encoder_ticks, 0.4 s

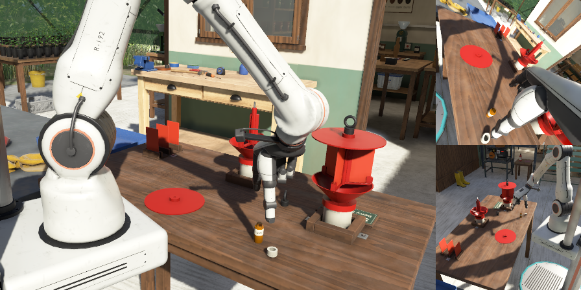R joints 32 12 127 34 64 -143, 465 -86 968, 2 4 -100, 54 84 4, 88, tips 22 -7 178, 24 144 178, 8 61 107, -14 56 92, -30 55 84. Torso joints 577. Base. Camera -193 -709 1392, 60 74 -31, 78 -62 4
2417,2181,3494,2434,2777,420,88,22,-7,178,24,144,178,8,61,107,-14,56,92,-30,55,84,577,0,0,2048

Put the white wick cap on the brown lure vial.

2435,2196,3486,2433,2776,464,86,22,-4,176,22,138,178,9,62,106,-14,57,94,-30,56,84,577,0,0,2048
